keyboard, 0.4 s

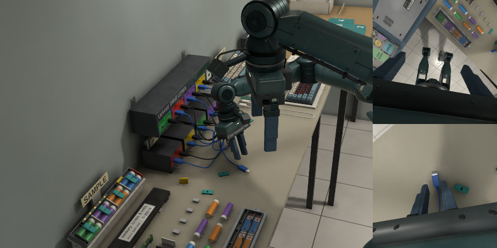R 110 855 1196, 22 95 -22, -70 0 -71, 24. L 108 450 711, 0 100 0, -6 0 100, 110. Base. Camera 915, -4 52 85, 100 7 0

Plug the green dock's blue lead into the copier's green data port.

R> d2 f7 s2 k1 e1 l1
